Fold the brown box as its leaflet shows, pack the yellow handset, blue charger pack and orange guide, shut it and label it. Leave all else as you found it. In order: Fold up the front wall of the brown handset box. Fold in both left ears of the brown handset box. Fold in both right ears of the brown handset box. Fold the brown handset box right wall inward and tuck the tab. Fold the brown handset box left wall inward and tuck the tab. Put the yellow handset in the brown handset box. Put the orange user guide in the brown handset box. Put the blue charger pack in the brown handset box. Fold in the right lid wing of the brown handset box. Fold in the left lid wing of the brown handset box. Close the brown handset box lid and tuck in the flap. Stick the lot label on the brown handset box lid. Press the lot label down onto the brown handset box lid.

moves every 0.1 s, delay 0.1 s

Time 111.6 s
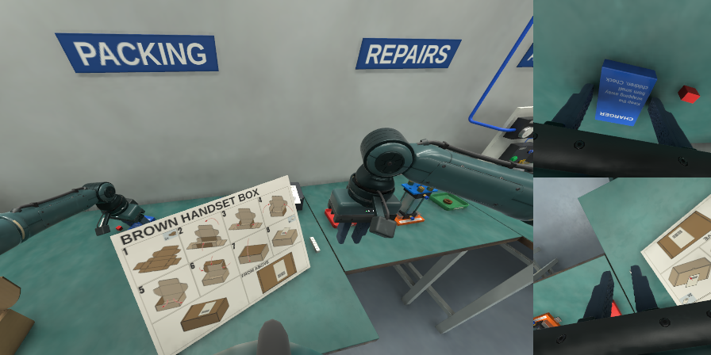C535 R546586311501600501400501498024e614545284 L380636365505597526402500519069e383559280

L500500500500500500496
hold
L500500500500500500496
hold
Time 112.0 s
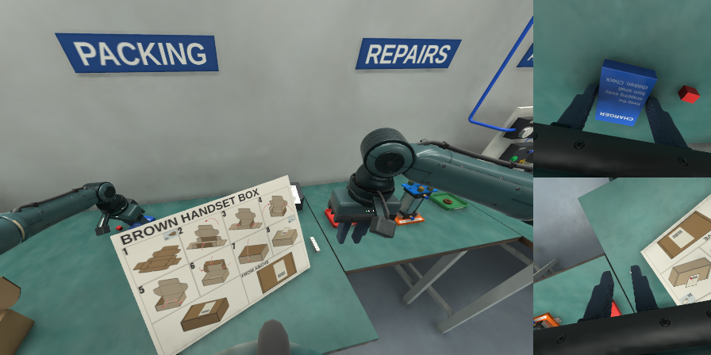C535 R546586311501600501400501498024e614545284 L380636365505597526402500519065e383559280

L500500500500500500496
hold
L500500500500500500496
hold
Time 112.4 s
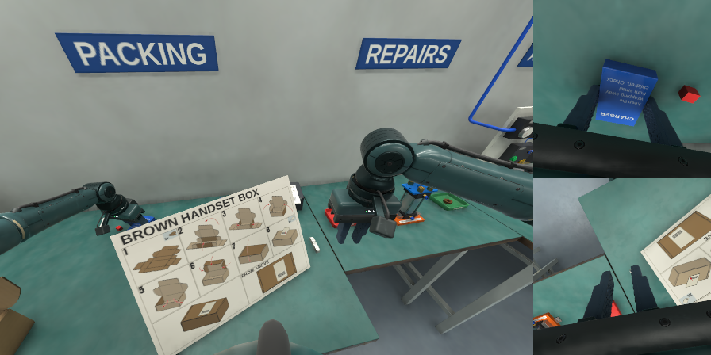C535 R546586311501600501400501498024e614545284 L380636365505597526402500519057e383559280

L500500500500500500496
hold
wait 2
L500486499
L501472497500500500506
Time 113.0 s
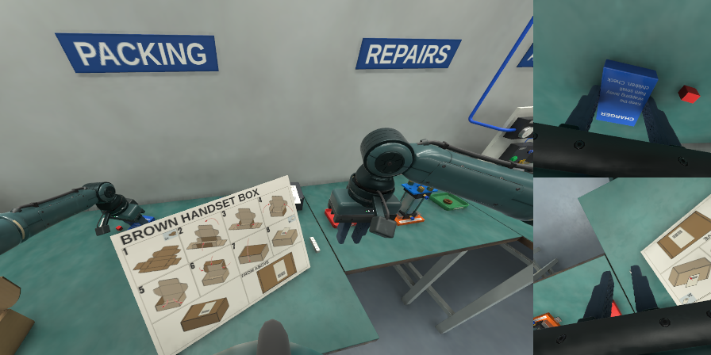C535 R546586311501600501400501498024e614545284 L380635365505597526402500519054e382558279

L504464488499499502500e485479485
L508465475498499503500e481478478
L512466462497498504500e478479467
L514468452496498504500
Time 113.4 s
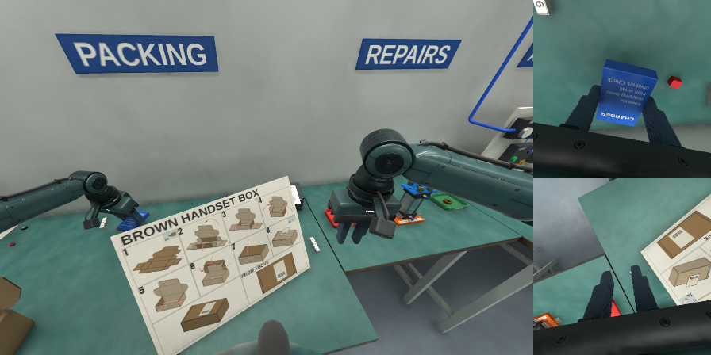C535 R546586311501600501400501498024e614546284 L383620356501597524401496517054e375550269

L515476444496498503500
L515484439495497502500
L514491438495497500500
L514494437495497499500
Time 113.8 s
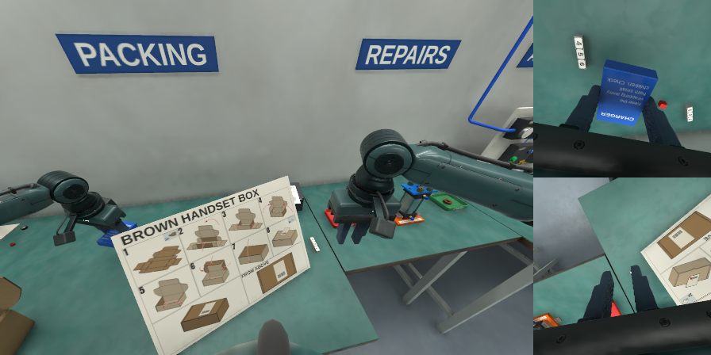C535 R546586311501600501400501498024e614546284 L388613335496598519401493514054e369546256

L514495436496497498500
L514496436496498498500
L513496436496498499500e499491451
L511496437496497499500e504492450
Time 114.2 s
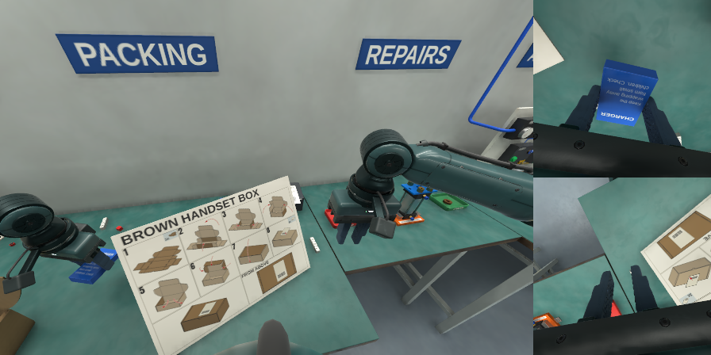C535 R546586311501600501400501498024e614546284 L394610305497599513401496510054e366540230

L502496437496496498500e509490443
L489497439497495498500
L472499447498493498500
L458500455499492499500
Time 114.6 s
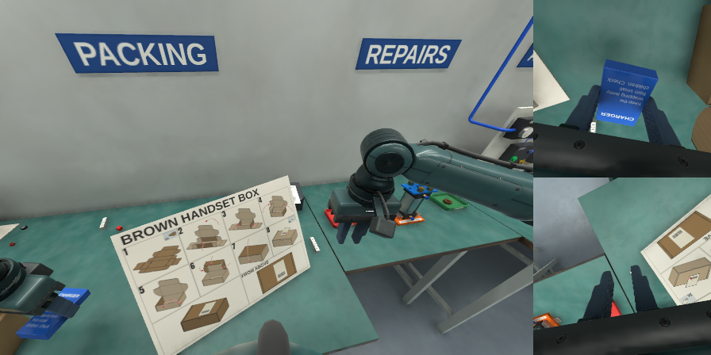C535 R546586311501600501400501498024e614546284 L393609283498600510400498504054e369536212

L449500461500492499500e525491453
L446500465501492500500e523496462
L444501470502492500500e518500473
L441502475503493501500e512503483
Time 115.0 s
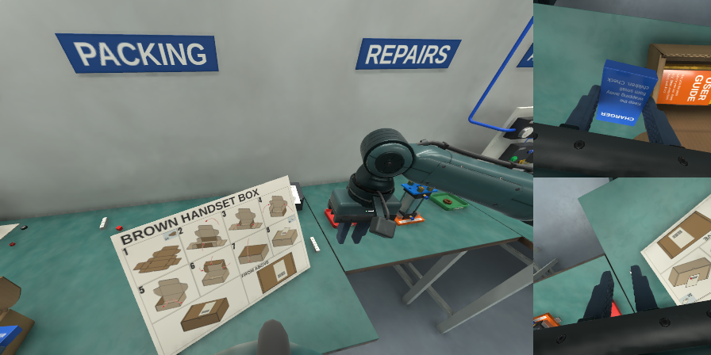C535 R546586311500600501400500498024e614546284 L368609266498599511400499491054e381532189

L440504482505493501500
L438504486506493501500
L438504487506493501500
L438503488506494501500e494516506
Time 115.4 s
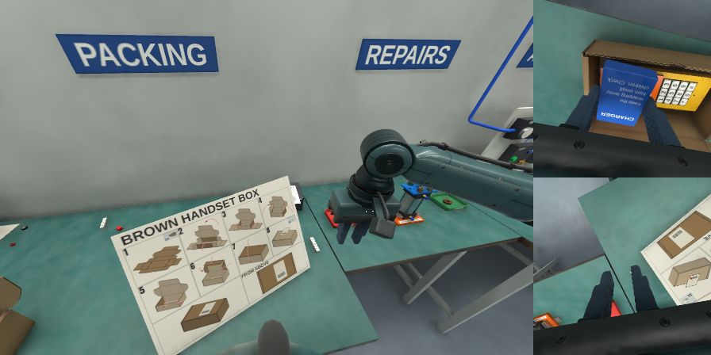C535 R546586311501600501400501498024e614546284 L343611259496598519402500481054e382535187

L438504489506494502500
L442504490505494502500
L463502494503496501500
L486500498
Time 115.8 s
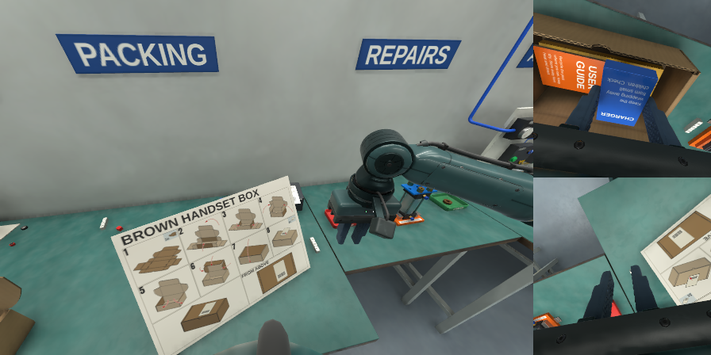C535 R546586311501600501400501498024e614546284 L320612255494597525404500473054e378541192

hold
hold
hold
hold
L493508512
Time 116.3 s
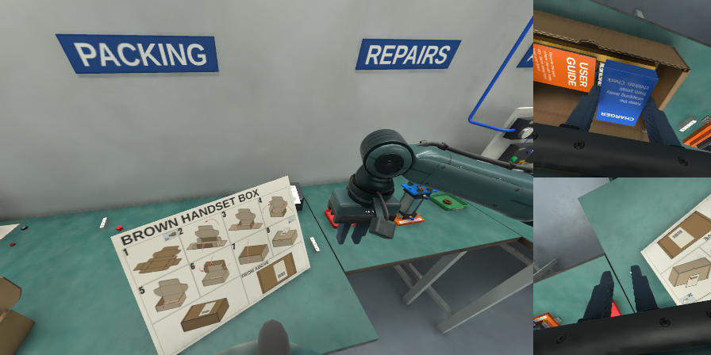C535 R546586311501600501400501498024e614546284 L320612255493597525404500473054e378541192

L486516522
L489523519500501500500
L496525506
L500520499
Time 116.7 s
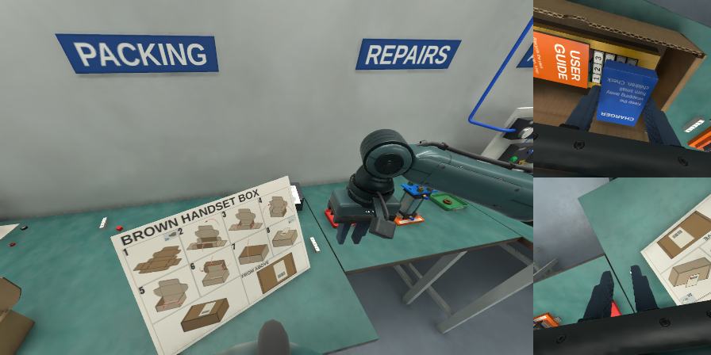C535 R546586311501600501400501498024e614546283 L316618261494597525403500474054e374544199

L500515499
L500512501
L500510501
L500506500
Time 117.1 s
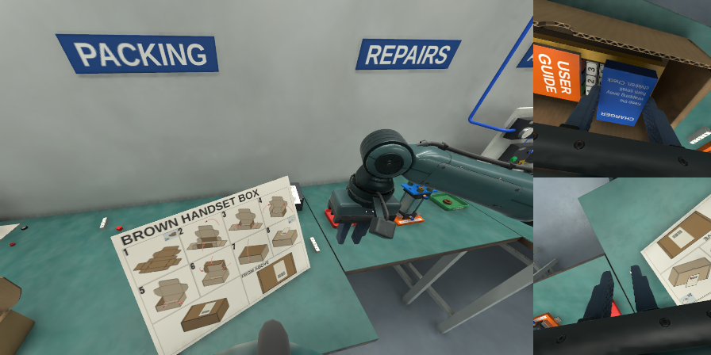C535 R546586311501600501400501498024e614546284 L316626261493596525403500474054e373546201

hold
hold
hold
L500500499500500500510
hold
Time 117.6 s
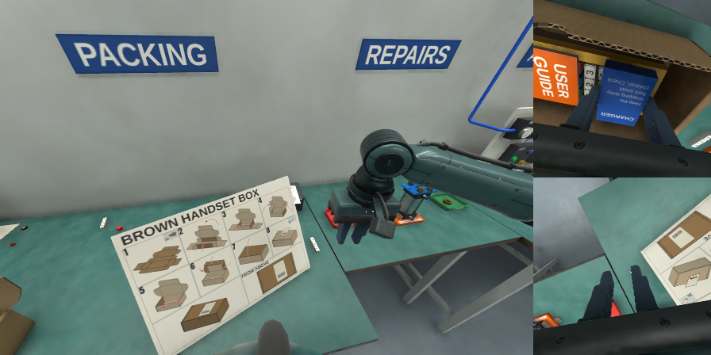C535 R546586311501600501400501498024e614546284 L316627261493596525403500474054e373546201

L500500500
hold
hold
hold
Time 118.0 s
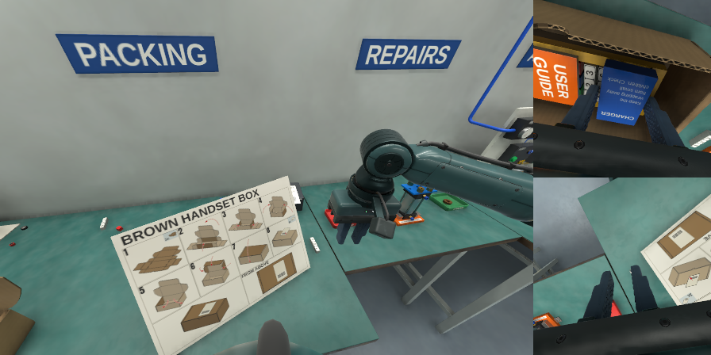C535 R546586311501600501400501498024e614546284 L316627261493596525403500474063e373546201

hold
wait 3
R523498516514500501520 L500486499
R546495532529501502500 L502472498500500500480
R559492538536501503500 L510462498501500501500
